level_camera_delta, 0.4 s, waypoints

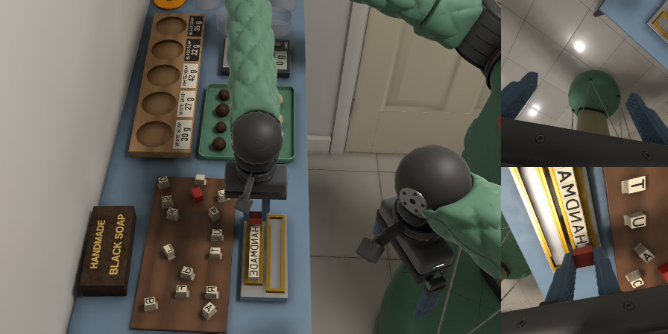R 18 972 726, 1 100 0, -100 1 3, 23. L 221 787 481, 0 100 0, -36 0 93, 110. Camera 1038, 1 76 66, 100 -1 0

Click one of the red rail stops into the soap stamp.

R500507501500500500477 L500500500500500500500
